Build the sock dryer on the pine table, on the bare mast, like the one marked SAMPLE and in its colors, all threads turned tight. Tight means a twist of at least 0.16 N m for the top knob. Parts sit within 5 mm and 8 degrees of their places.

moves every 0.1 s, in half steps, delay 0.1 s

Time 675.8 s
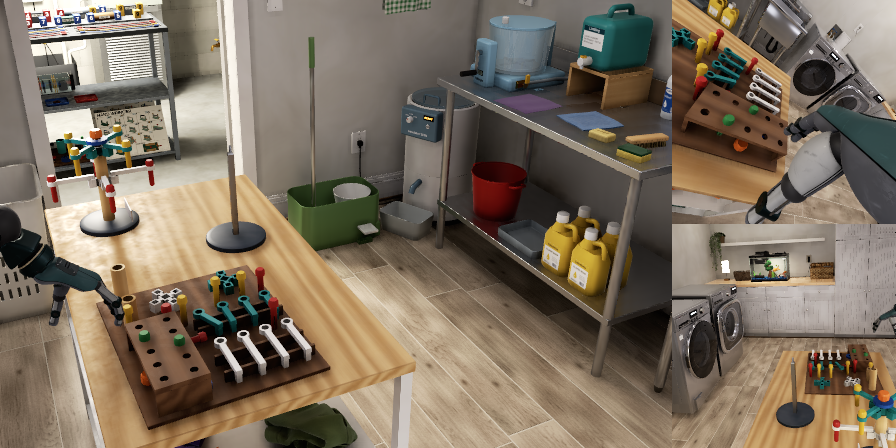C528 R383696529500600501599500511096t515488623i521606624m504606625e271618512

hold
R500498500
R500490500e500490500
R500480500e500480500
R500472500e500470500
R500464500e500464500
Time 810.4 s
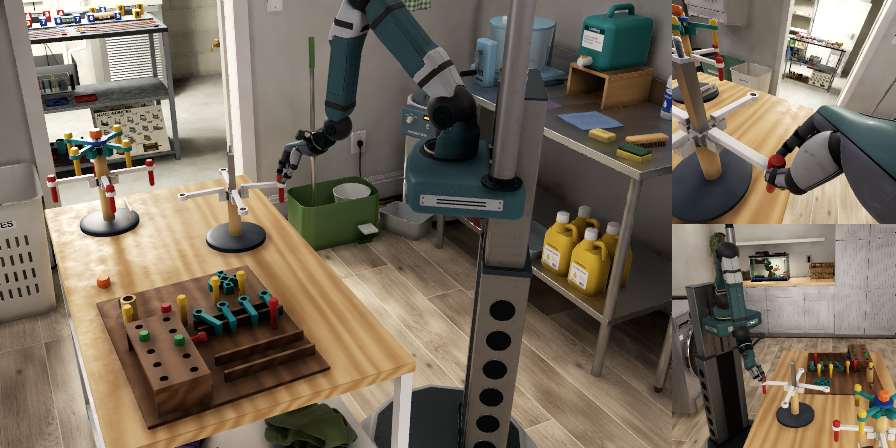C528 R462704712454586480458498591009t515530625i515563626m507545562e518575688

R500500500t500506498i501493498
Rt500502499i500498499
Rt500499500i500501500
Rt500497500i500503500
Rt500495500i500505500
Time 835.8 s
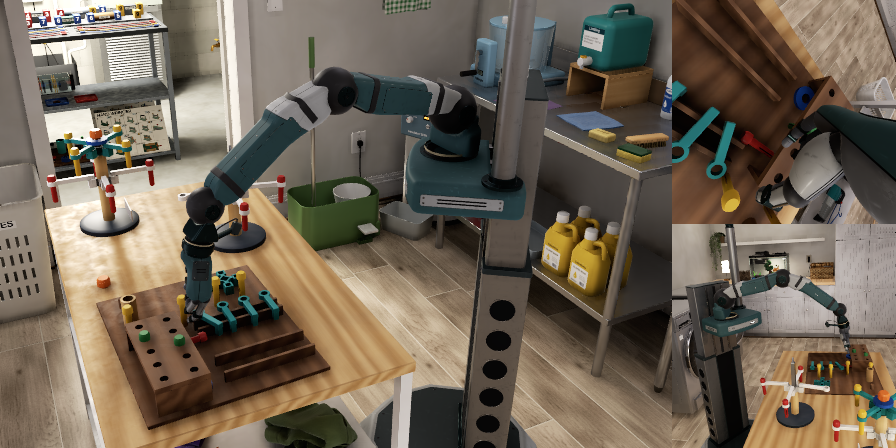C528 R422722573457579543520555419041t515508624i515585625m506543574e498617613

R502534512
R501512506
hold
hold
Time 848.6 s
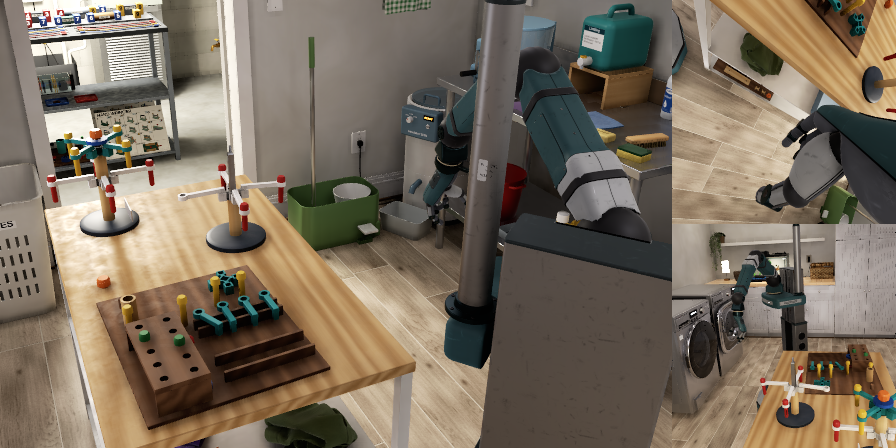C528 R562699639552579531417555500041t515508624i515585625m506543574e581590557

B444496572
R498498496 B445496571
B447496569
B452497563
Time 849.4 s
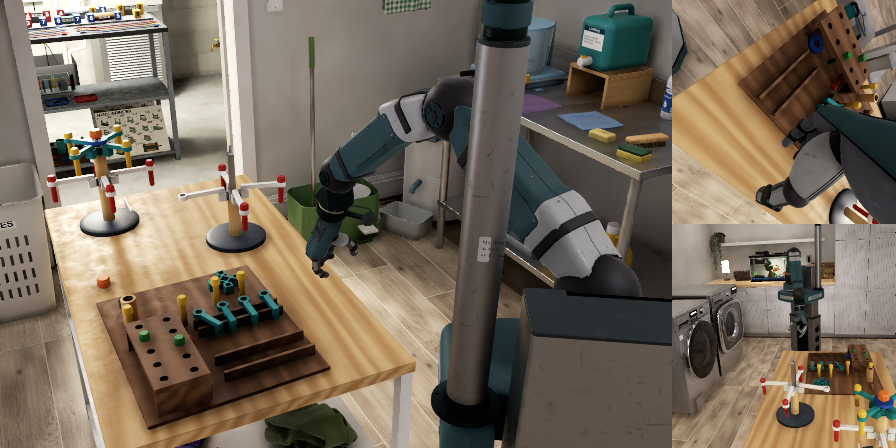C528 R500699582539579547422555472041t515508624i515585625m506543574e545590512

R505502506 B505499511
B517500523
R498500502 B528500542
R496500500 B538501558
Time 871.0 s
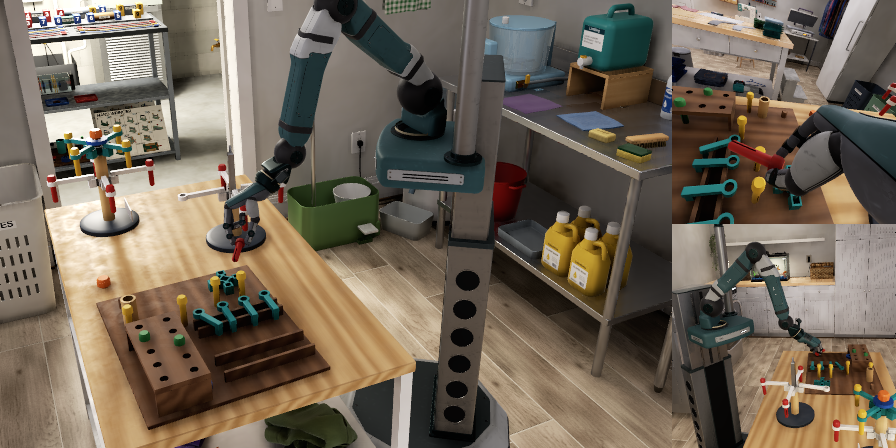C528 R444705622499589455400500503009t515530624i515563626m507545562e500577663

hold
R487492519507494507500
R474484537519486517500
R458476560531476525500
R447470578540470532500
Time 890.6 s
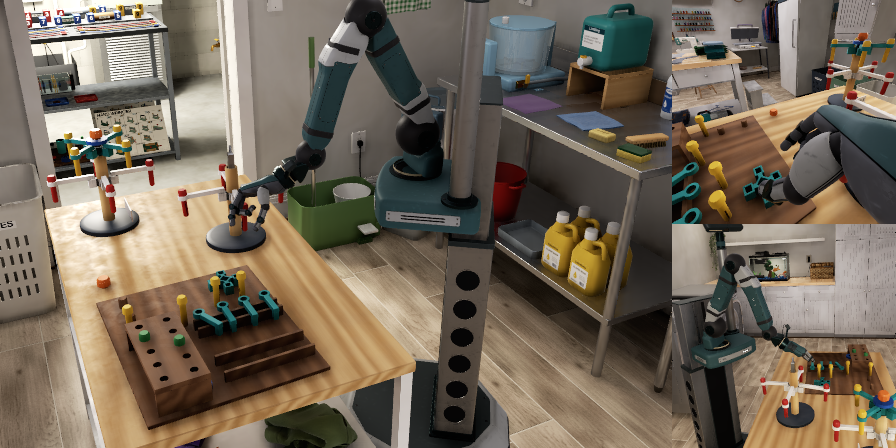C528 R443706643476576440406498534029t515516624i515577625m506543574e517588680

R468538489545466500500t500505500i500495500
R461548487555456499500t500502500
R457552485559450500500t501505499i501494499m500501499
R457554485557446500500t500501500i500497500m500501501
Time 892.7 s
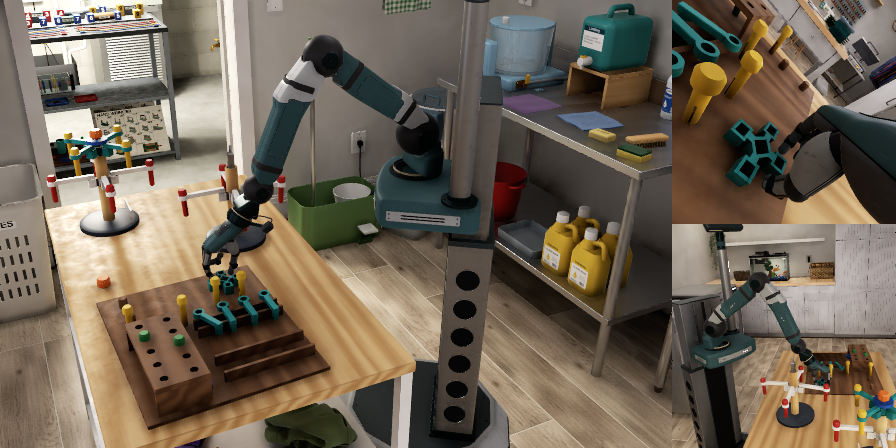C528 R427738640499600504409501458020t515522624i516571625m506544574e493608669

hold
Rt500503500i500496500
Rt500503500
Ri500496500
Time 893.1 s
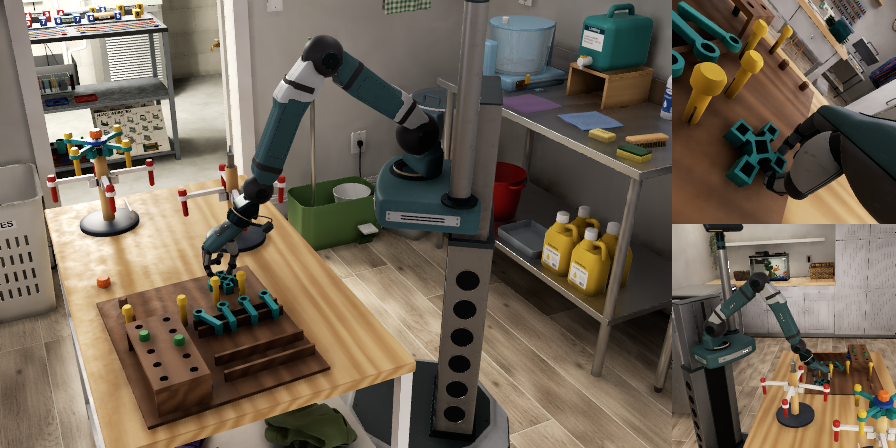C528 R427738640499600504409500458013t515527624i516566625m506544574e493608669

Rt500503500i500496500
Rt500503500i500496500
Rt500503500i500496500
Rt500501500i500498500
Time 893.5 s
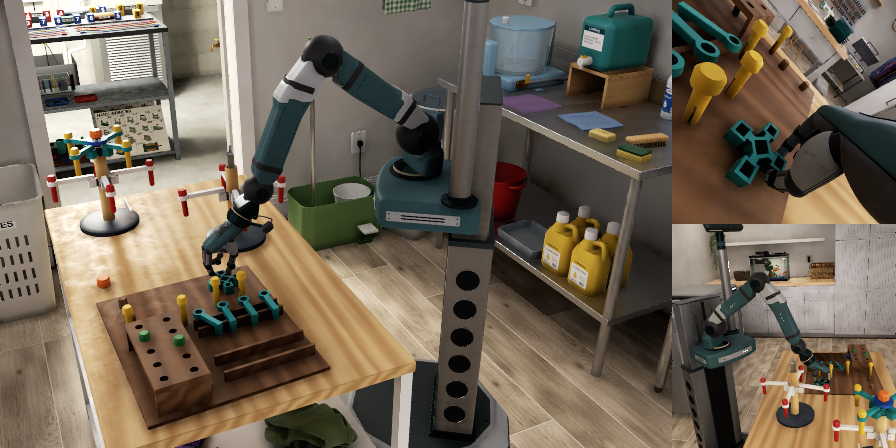C528 R427738640498600504409500458009t515529624i516563626m506544574e493608669

Rt500503500i500497499m500500498
Rt500503499m500500497
Rt500505499i500495499m500500497
Rm500500497
Rm500500497
R500500500498502500500
R502502502493510497500
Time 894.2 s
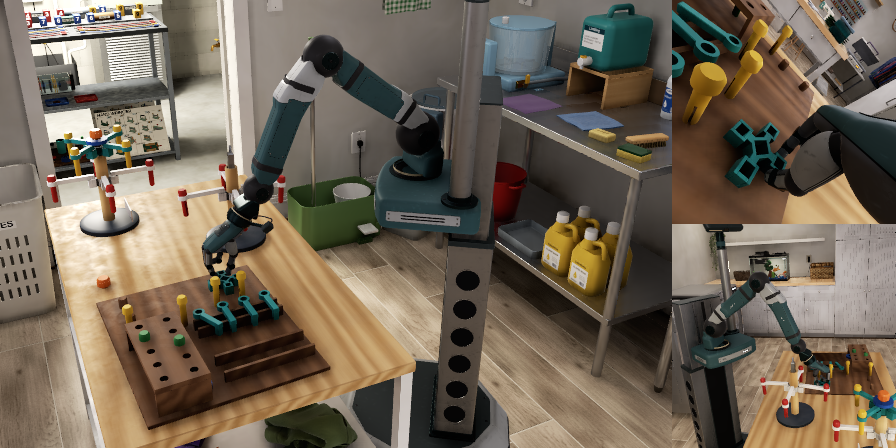C528 R427738640498600504409500458008t515529624i515561626m506544569e493608669

R505506505485522495500
R510506508474538492500
R512504512466548492500
R512504510468544493500
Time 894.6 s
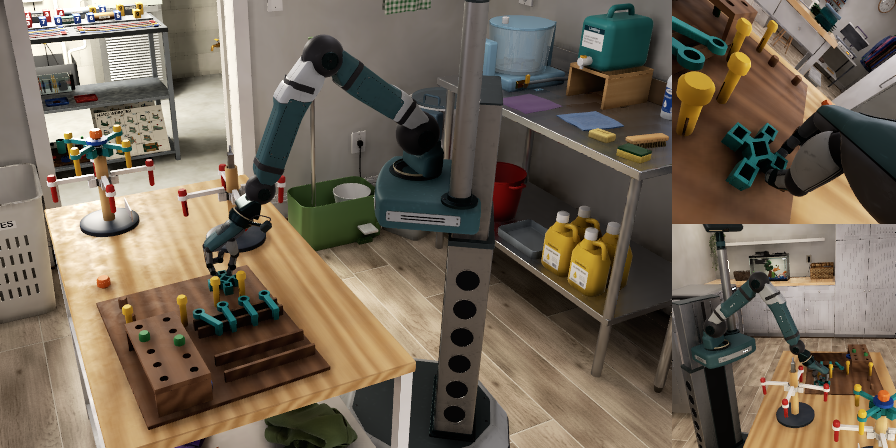C528 R429739641502600491403499477008t515529624i515562626m506544569e492608670

R509504507475534496500
R507504503486518498500
hold
hold
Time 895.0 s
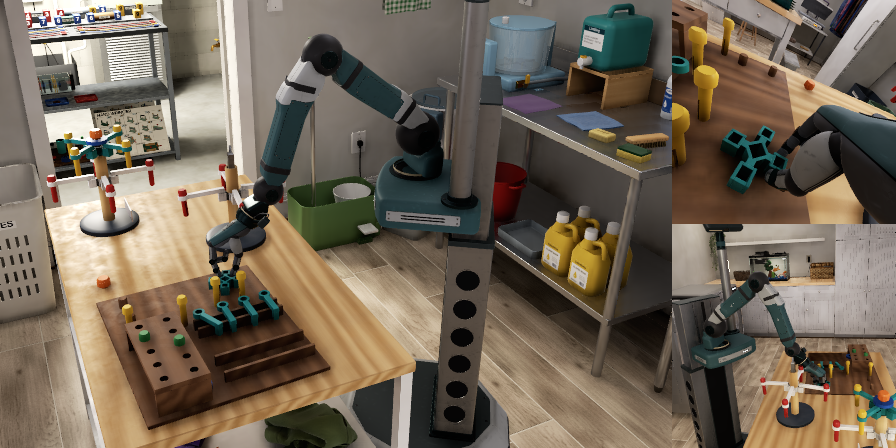C528 R430739641500597475400500497008t515529624i515562626m506544569e492608671

hold
R502478502t501509498i501491497
R500448502t502516495i503485494m500500499
R500414500t503522493i504480492m500500497
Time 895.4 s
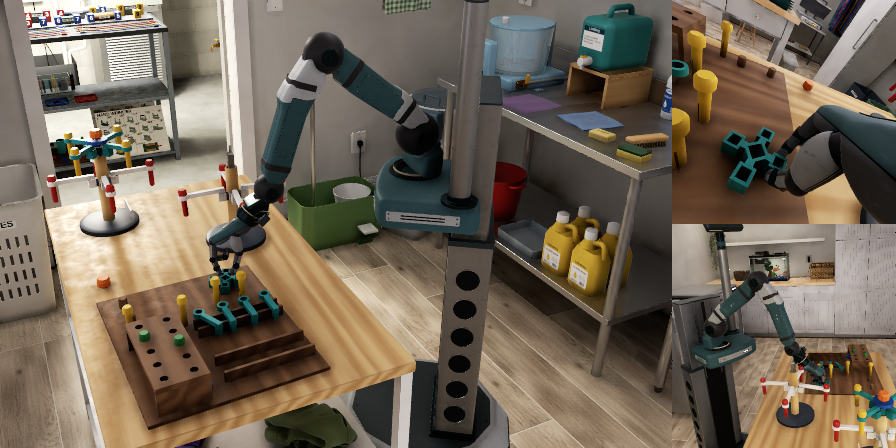C528 R430734641500597475400500497007t515530624i516560625m506544568e495605672

R500392502
R501378506500502500500m500500497
R501376516500504498500m500500497
R503384538500508498500m500501498
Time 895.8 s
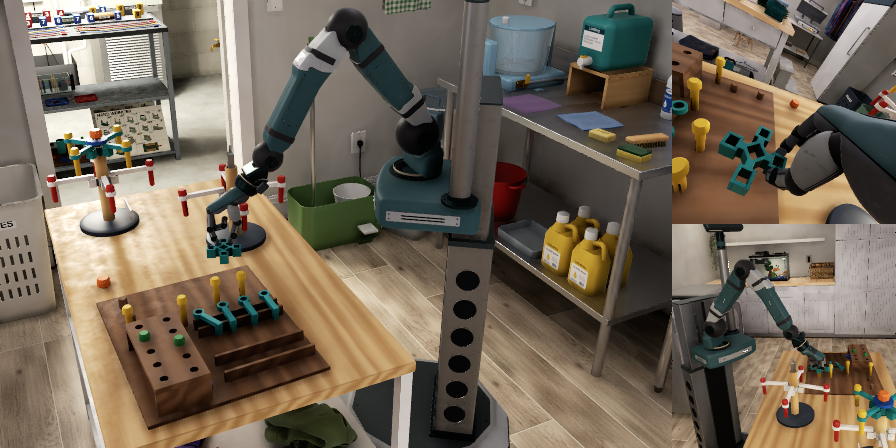C528 R430710643500597475400500498007t515531624i518560625m506544564e511591678

R502392559502510500500
R503404577502514500500
R501412589502518500500
R501424599502520500500
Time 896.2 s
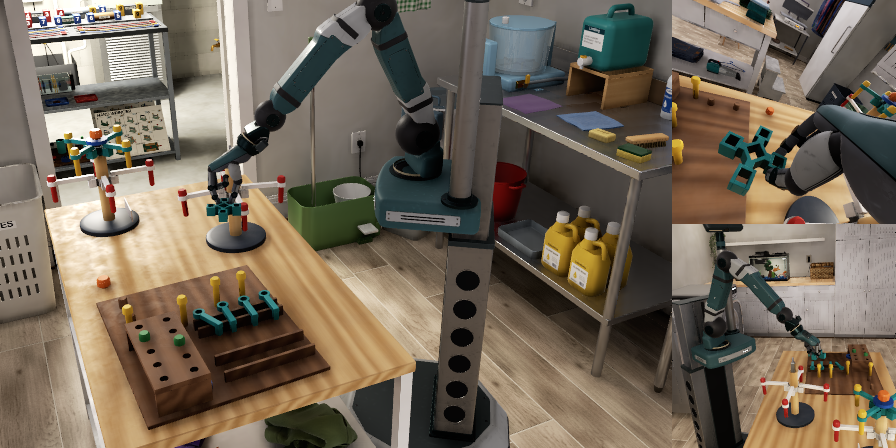C528 R431689657498597476400500508007t515531624i518560625m506545563e527583687

R503430607502522500500
R503434611502522500500
R502436613502522500500
R502440613502522500500
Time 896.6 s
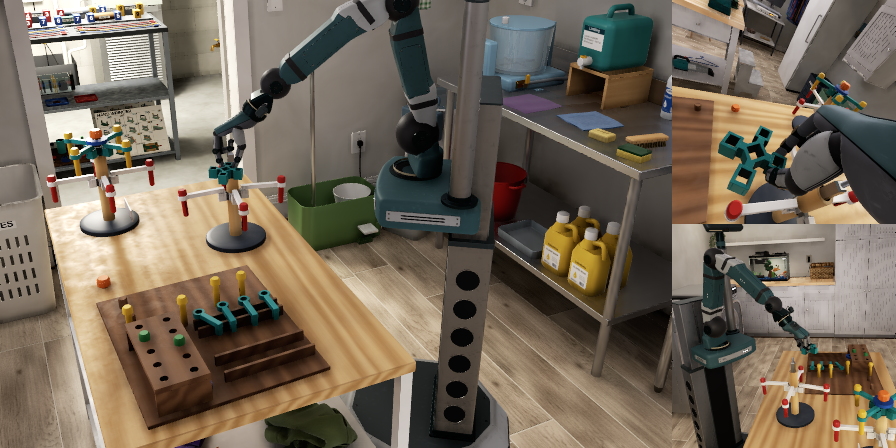C528 R432675679494597477403499524007t515531624i518560625m506545563e540580692

R502446613502524500500t504521493m500500499
R501456611502524500500
R502470605502522500500
R500498583502516500500
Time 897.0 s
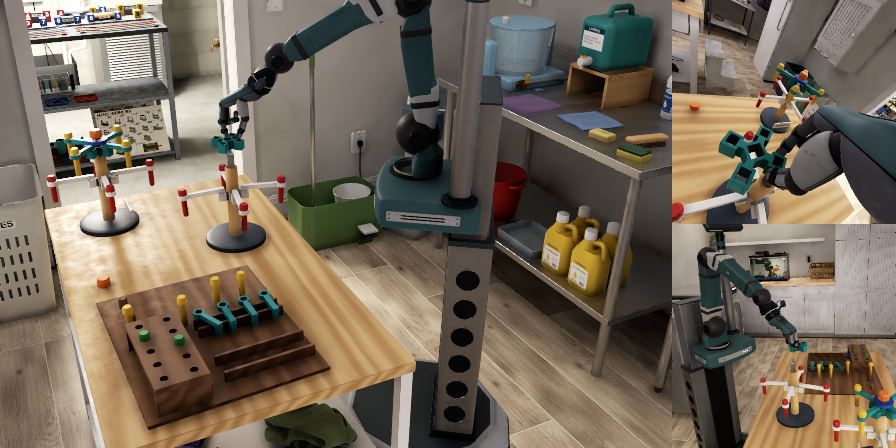C528 R432665701491597479408500540007t516531624i518560625m506545563e545579694

R500520557502510500500
R499522531
hold
hold
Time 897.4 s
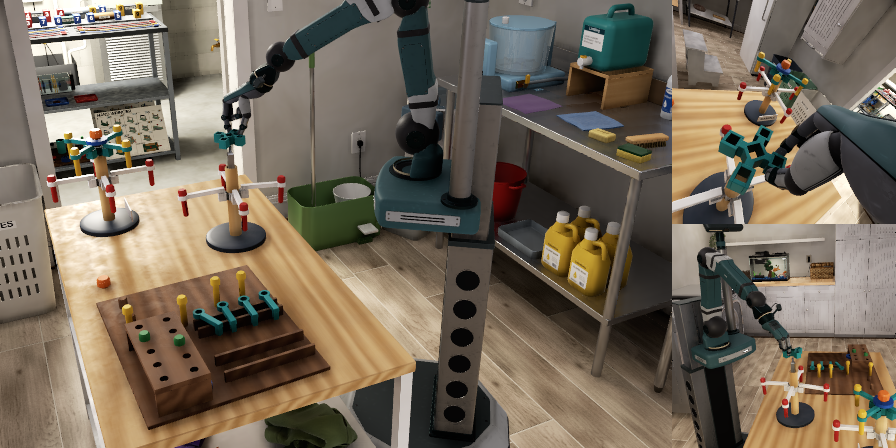C528 R432668708490598481410499544007t516531624i518560625m506545563e543579694

R500500502
hold
hold
R502504502496506501500t505521493
R503510506492512501500
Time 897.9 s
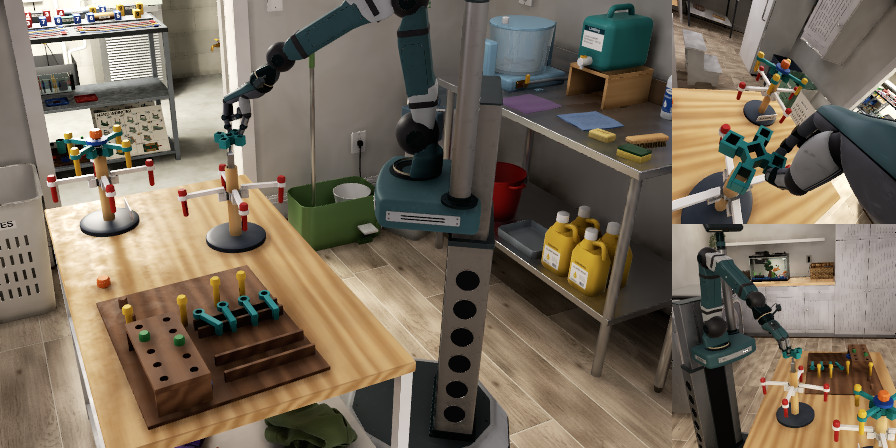C528 R432669708489597480411500545007t516531624i518560625m506545563e543579694

R501514506490514502500
R501518506492512499500
R501524504494508499500
R500532502498504500500
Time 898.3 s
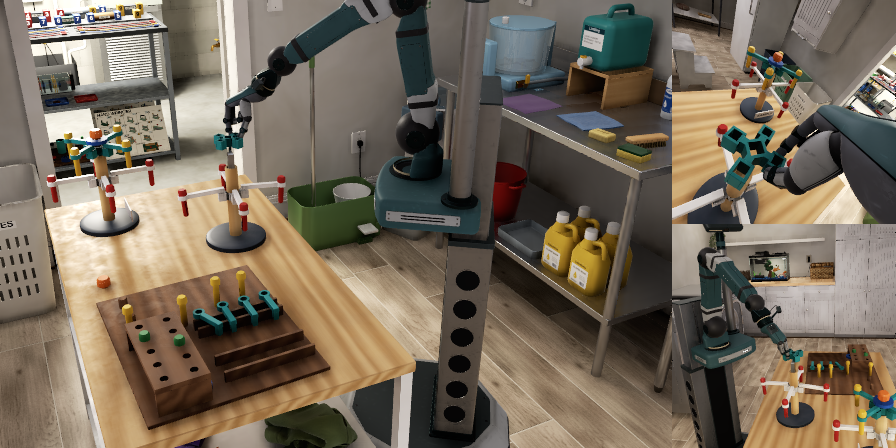C528 R433672709487596475415502553007t518531624i518560625m506545563e541580695

R500530502
R500524500
R502520498
R500520498
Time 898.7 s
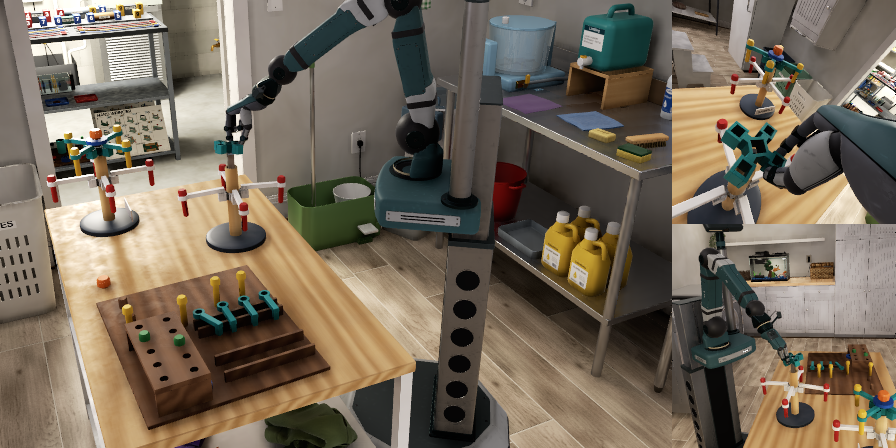C528 R433677709487596475415502553007t518531624i518561625m506545563e539580695

R500516498
hold
hold
hold
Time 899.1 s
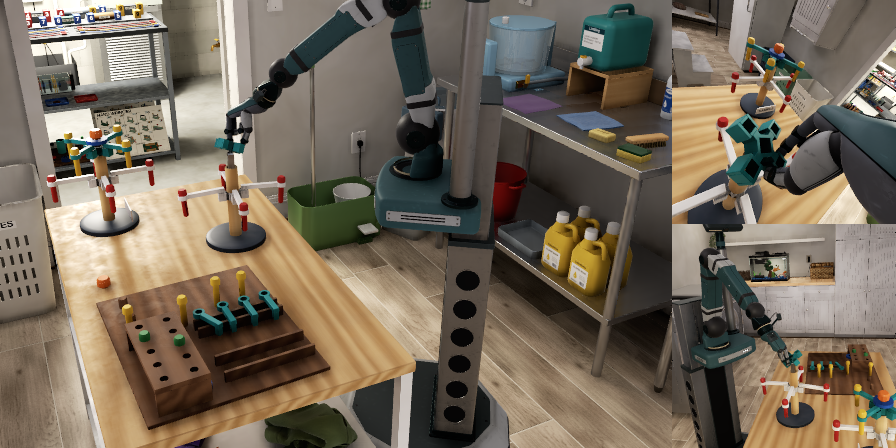C528 R433679709486596475415502553007t518531624i518561625m506545563e538580696

R500496500t501516495i500486495
R500490500t501512497i499490497
R500490500t500509498i499493498
Rt501507498i501495498
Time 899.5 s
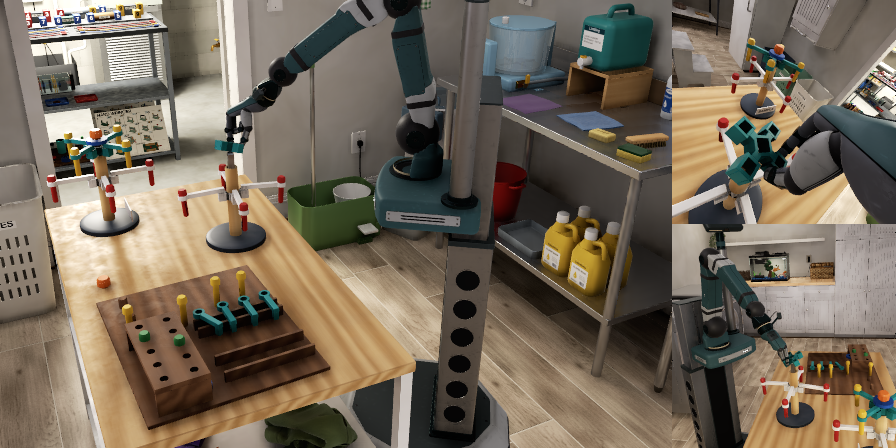C528 R433677709487596475415502553008t517530624i515561625m506545562e539580695

Rt500505499i501495499m500500501
Rt499504499i500496499m500500503
R500500502t499503499i500496499m500499504
Ri500497499m500499504
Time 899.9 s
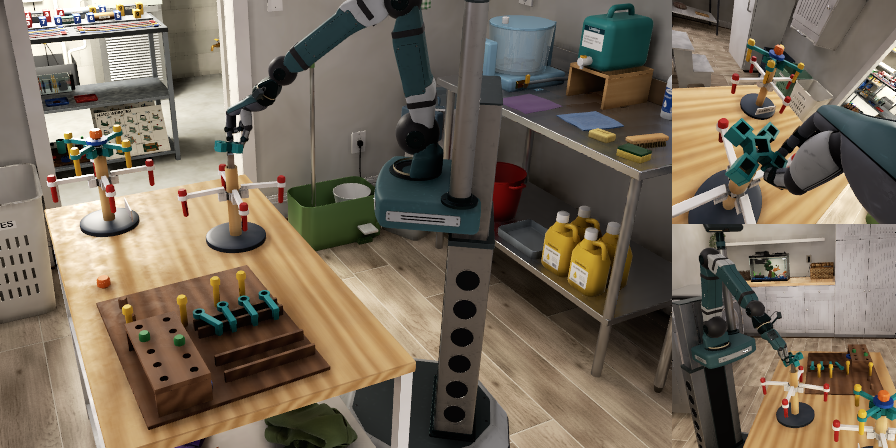C528 R433677709487596475415502553008t517530625i515562626m506544565e539580695

Rt499503499m500500504
Rt499503500m500500503
R500496500t500507498i501493498m500500503
R500490500t501514496i502486496m500500501
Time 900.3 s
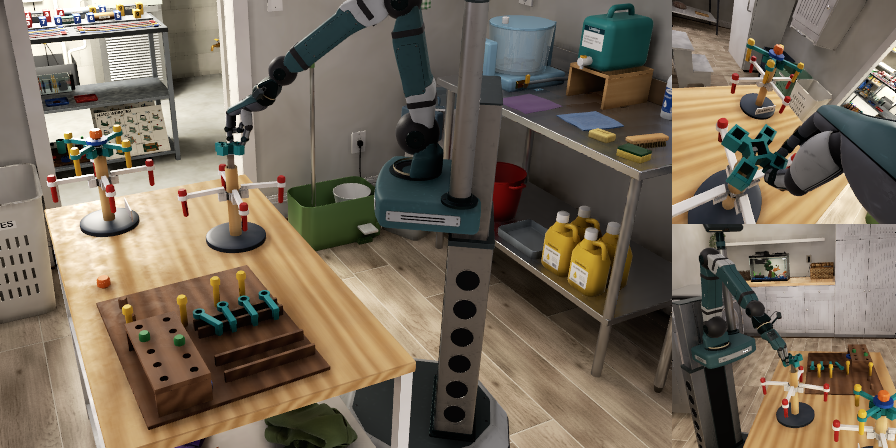C528 R433677709487596475415502553008t516530625i515562625m506544569e539580695

R500490500t502521493i504480493m500501498
Ri504479492m500500497
R498498500t502521493m500500497
Rm500500497
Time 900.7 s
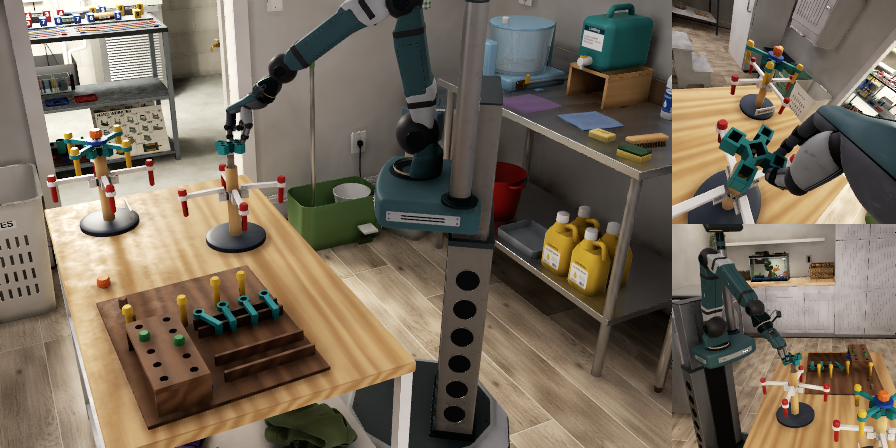C528 R433676709487596475415502553006t516531624i517561625m506544567e540580695

Rm500500497
R500498500500498502500
R500496498502496502500m500501498
R500494498502496502500
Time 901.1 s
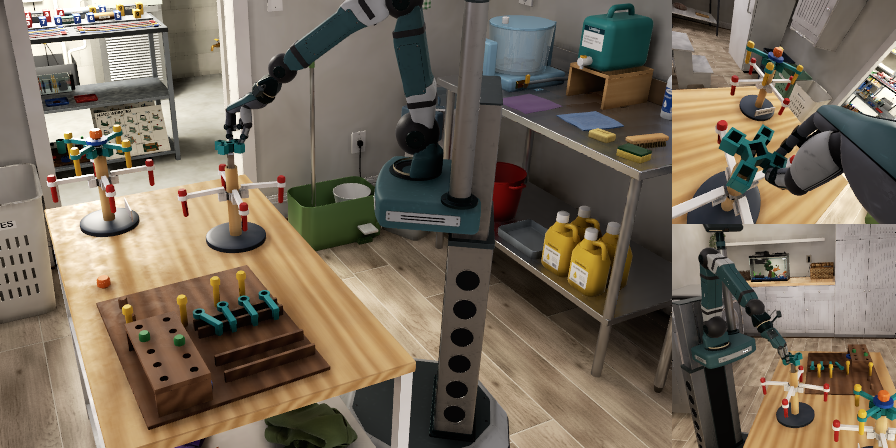C528 R432675709487596476415501552007t516531624i517561625m506544564e540580695

hold
hold
hold
R502488500
R502480502
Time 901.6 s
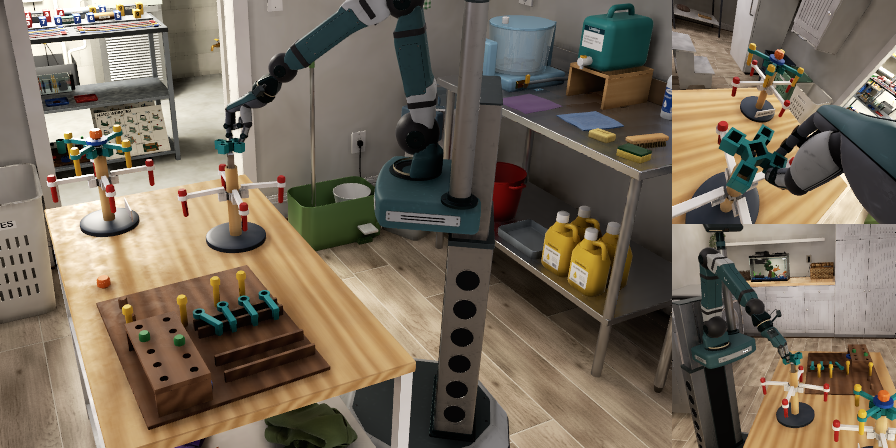C528 R432674709486596477414500551007t516531624i517561625m506545563e541580695

R502494502498502500500
R502518500
R500530500500500500500
R500526500
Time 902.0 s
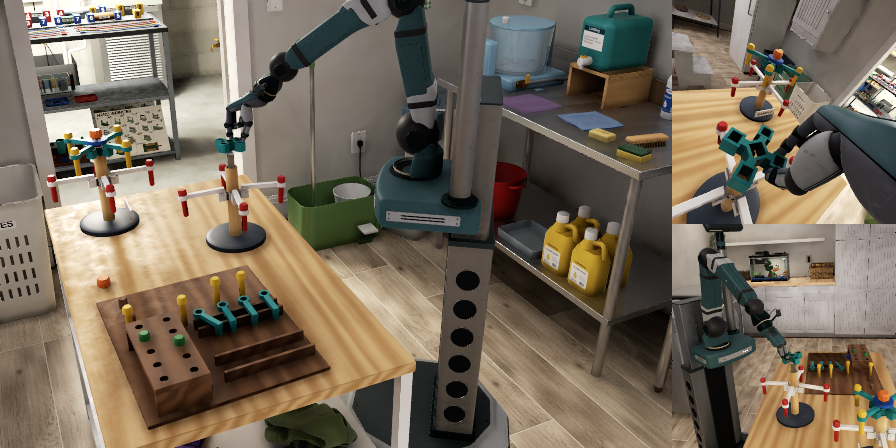C528 R433676709486596476415500552007t516531624i517561625m506545563e540580695

R500522498
R499518496
R500512498
hold
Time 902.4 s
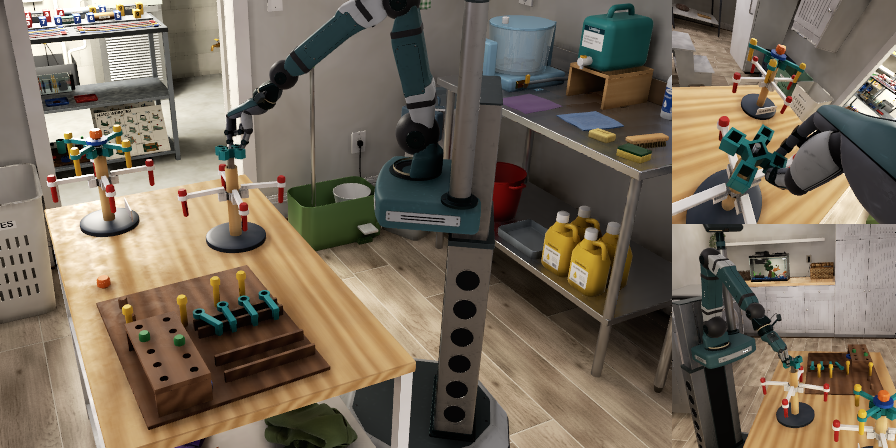C528 R433680709486596476414500552007t516531624i517561625m506545563e538580695

hold
hold
R500498498t504521493
R499498496500498500500
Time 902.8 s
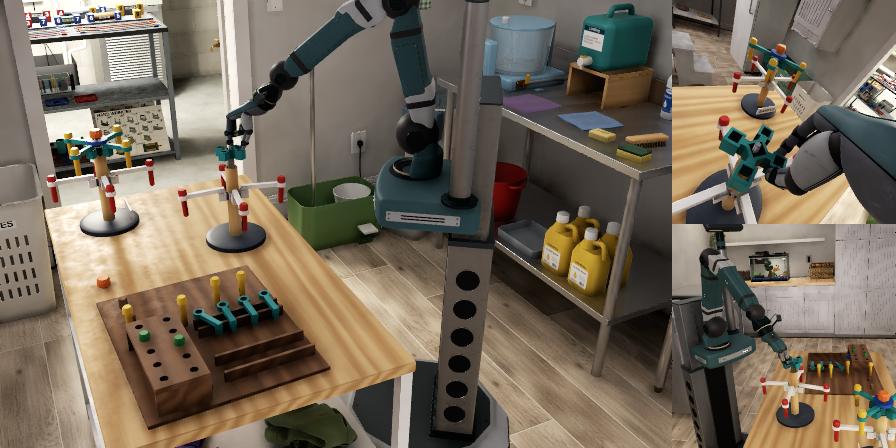C528 R433680708486596476414500552007t516531624i517561625m506545563e538580695

R499502496
R499506496
R500506498
hold
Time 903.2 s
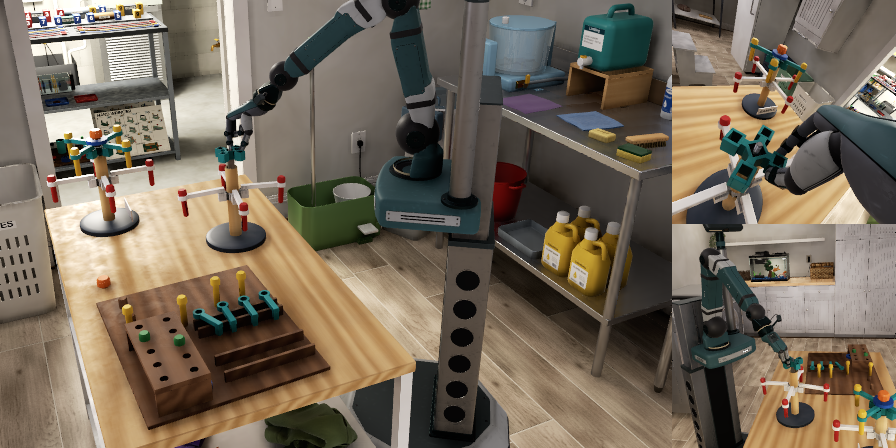C528 R433680708486596476414500551007t516531624i517561625m506545563e538580696

hold
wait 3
R501510496
R501520496
R500528498
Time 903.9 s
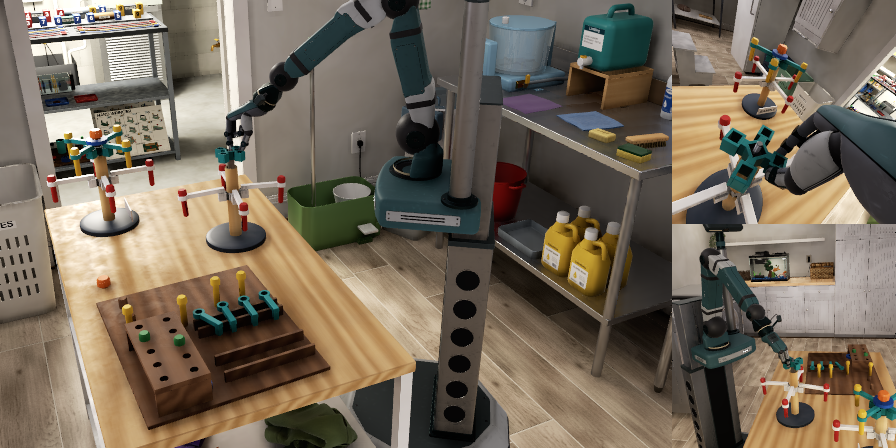C528 R433681708486596476414500551007t516531624i517561625m506545563e537580696

R500530498
R502520498
hold
hold
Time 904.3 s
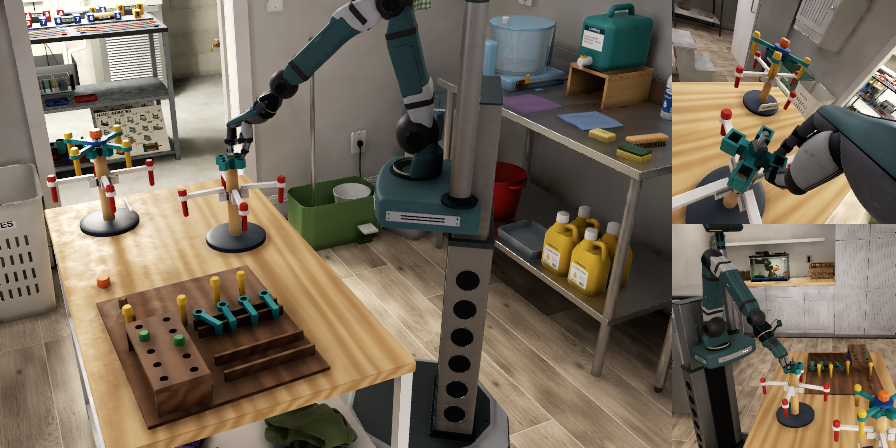C528 R433686708486596476414500551007t516531624i517561625m506545563e534581696

hold
R500504498
R500506498
hold
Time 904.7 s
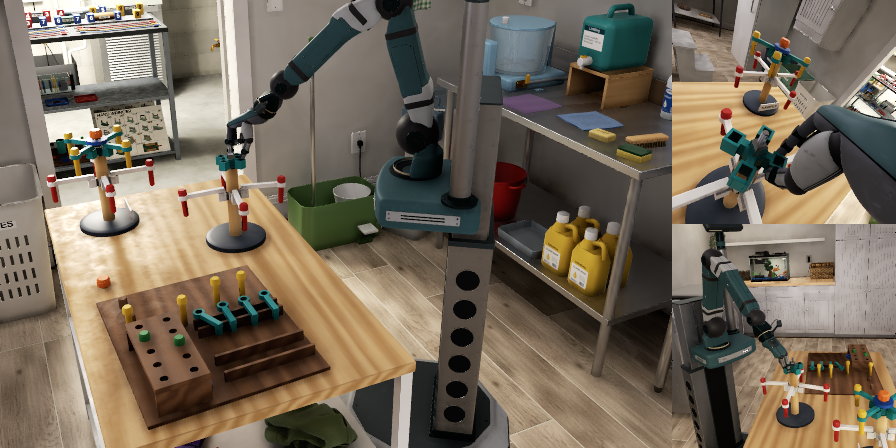C528 R433686708486596476414500551007t516531624i517561625m506545563e534581696

hold
hold
Rt502511497i500490497
Rt499500500i500499500
Rt500498500i500502500
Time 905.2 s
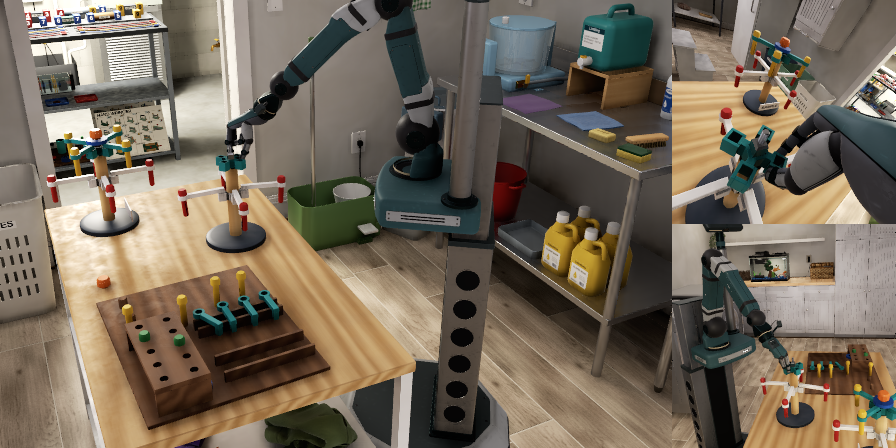C528 R433686708486596476414500551008t515531624i516562626m506545563e534581696

Rt501496500i501504500
Rt501491500i500509500m500499503
R500502500t500492500i499509500m500499507
Rt499495500i498505500m500498507
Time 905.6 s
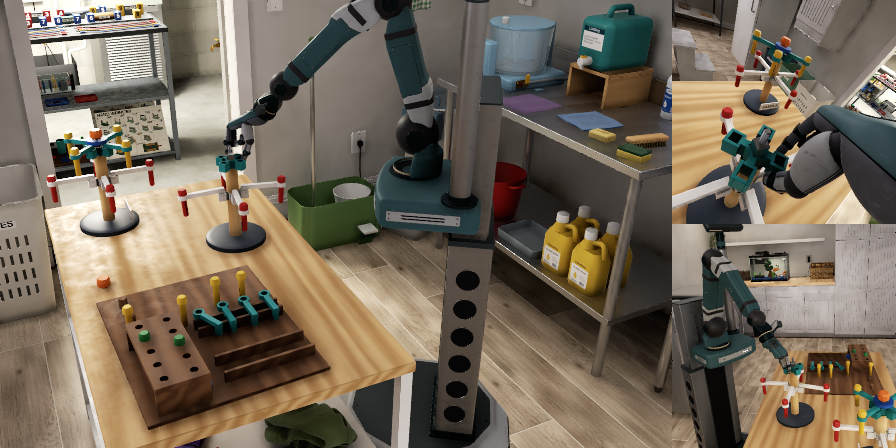C528 R433687708486596476414500551020t516523624i517571626m506544566e533581696

Rm500500506
Rt499500500m500500505
Rm500500502
Rt500501500m500500502
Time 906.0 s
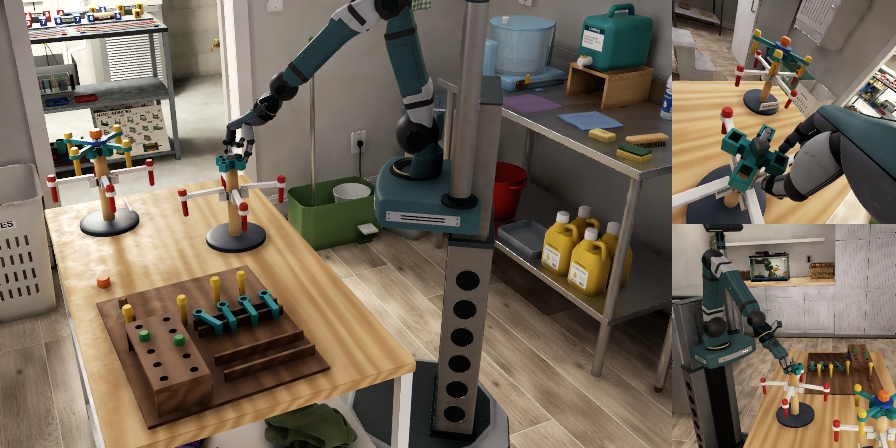C528 R433687708486596476414500551021t515522624i515572626m506543573e533581696

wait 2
R500482500
R500466500
R502460500
R502466500
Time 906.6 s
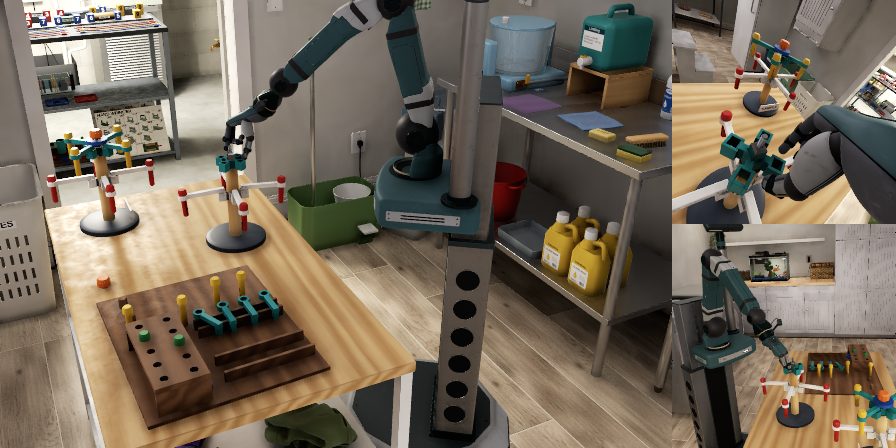C528 R433682708486596476414500551021t515522624i515572626m506543574e537580696

R500480500
hold
hold
hold
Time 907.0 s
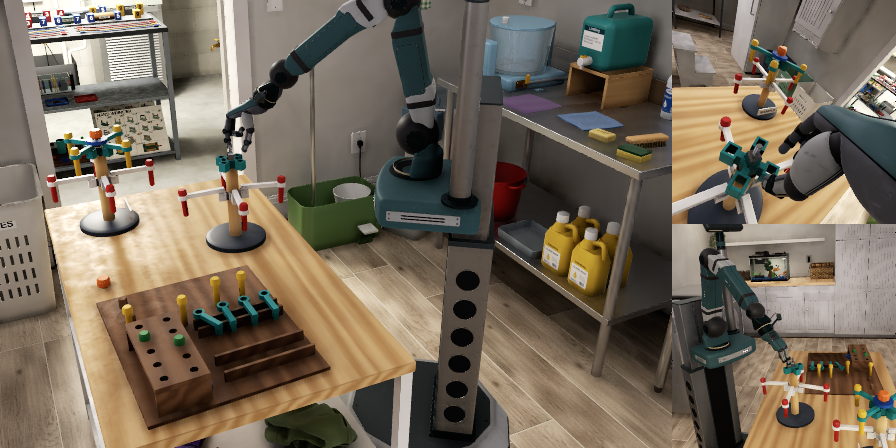C528 R433679708486596476414500551021t515522624i515572626m506543574e539580695

Rt500499500i500501500
Rt500492501i500510501
Rt500480502i500521501
Rt500472499i500528498
Rt500476497i500521497
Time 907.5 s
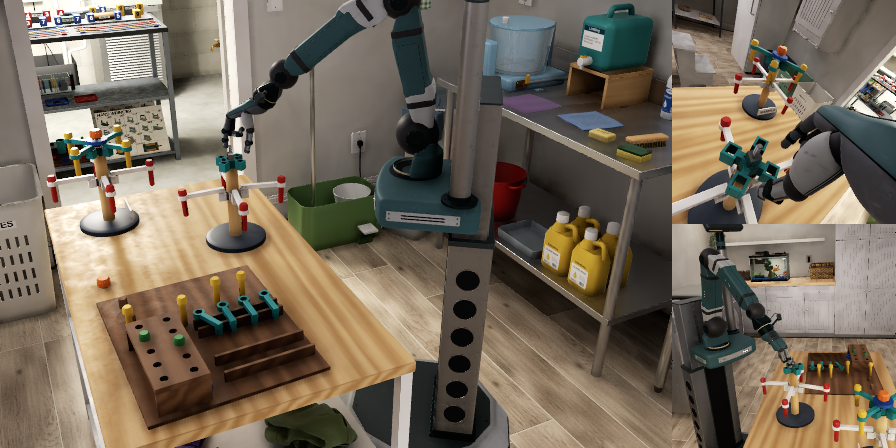C528 R433679708486596476414500551050t515503626i515593627m506543574e539580695

Rt500485497i500512497
hold
hold
hold
hold
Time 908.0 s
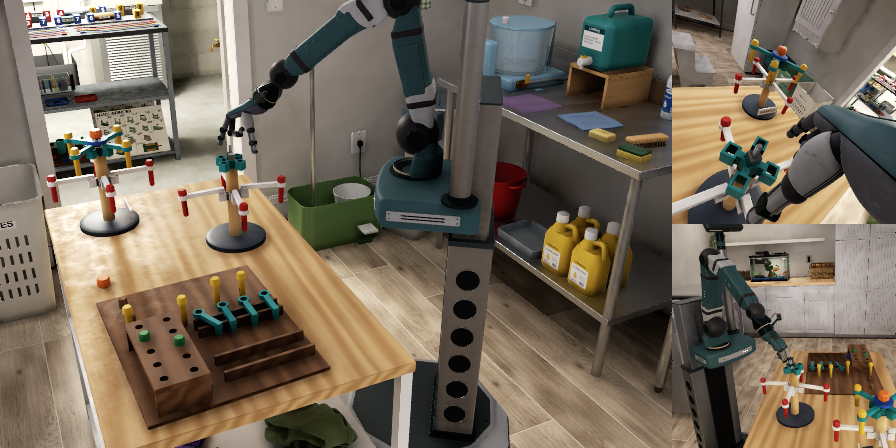C528 R433679708486596476414500551071t515488623i515605624m506543574e539580695

R501474496502496500500t500504501i500493502
R502452487508488497500t500511501i500482498
R509452468517470491500t500514501i500484497
R511470449524454488500t500512497i500488490
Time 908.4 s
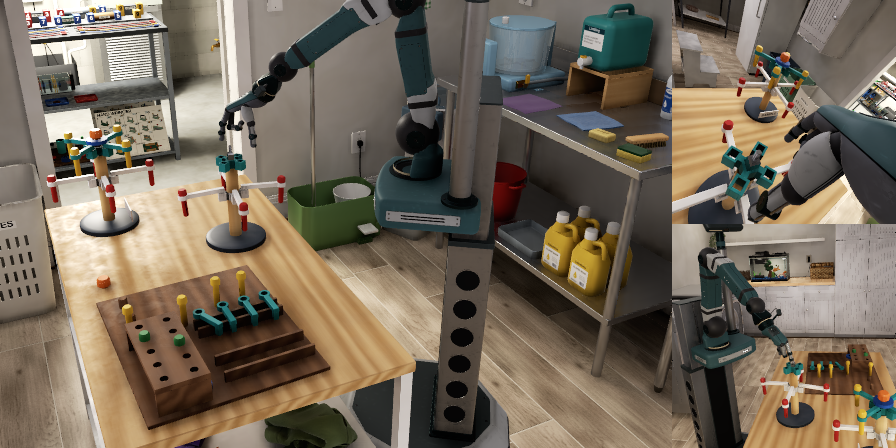C528 R434672705491598481409500542052t515498624i515588623m506543574e543579694

R513496437530442485500t500510492i501488485
R515514432532438484500t501512484i502489488
R518530430530434487500t501510485i502490493
R520536428530432487500t501511490i501491498
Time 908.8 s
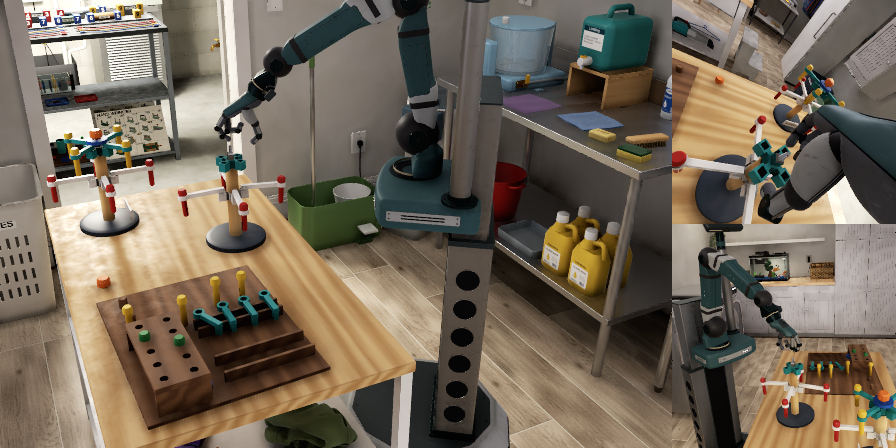C528 R437674693505600503400505499030t516514610i517574608m506543574e542579693

R519540426530432489500t501511496i500494499
R520542428529430489500t500507499i500498500
R522542427529430491500t500500499i501496499m500500499
R524542427527430491500t500499500i500499500m500500501
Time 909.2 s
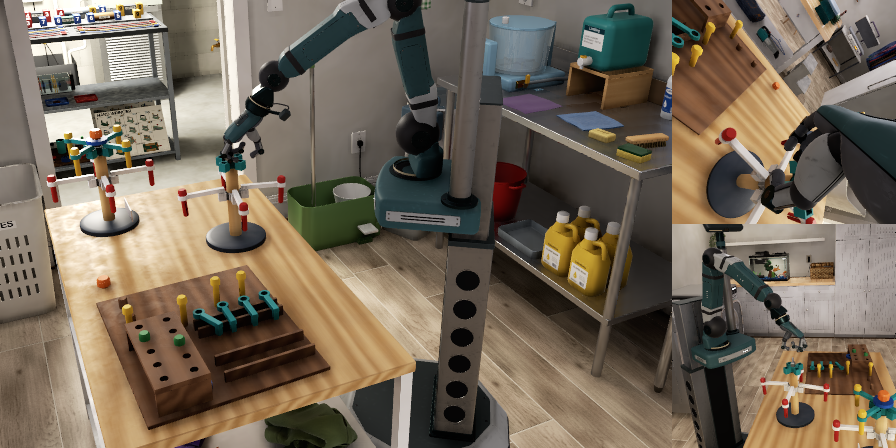C528 R442682680505596528413518453018t517523606i517568607m506543574e537580691

R524540429527430491500t500501500m500500501
R524540431525428494500t500504500
R524540431525428494500t500501500i500499500
R526540430523428494500t501504499i501495499m500500497
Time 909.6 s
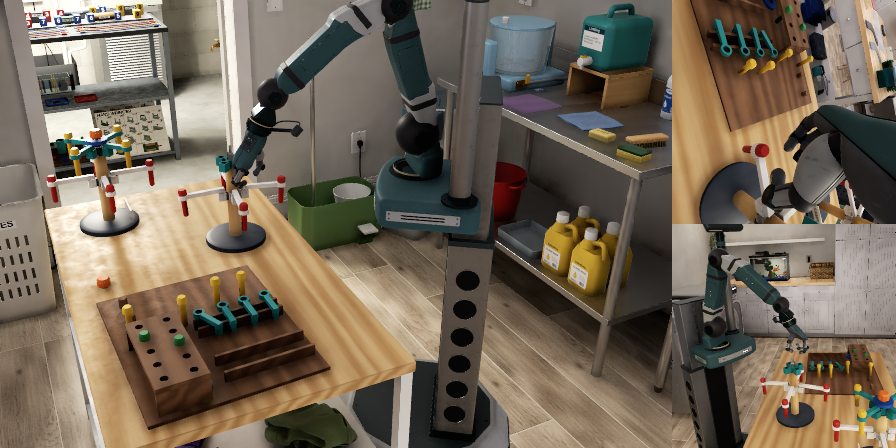C528 R446690667491589545448535422016t517525606i517567607m506543575e532582687

R527542432524428496500t500501500i500499500m500500499
R527542434522428496500t500501500i499502500
R527540434522428496500i499503501m500500501
R527540434522426496500m500500501
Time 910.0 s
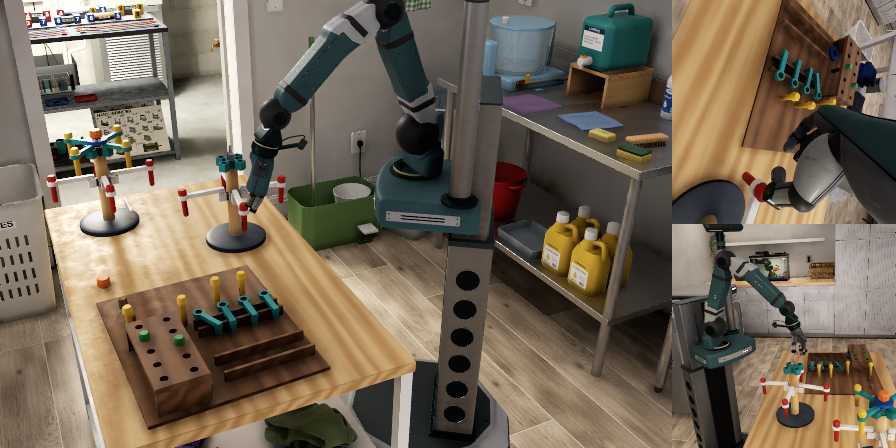C528 R450699654468581549495550413014t517526606i517567607m506543574e527584681

R527540436520426497500
R528542438520426497500
R528542438518426497500
R528542438518426497500
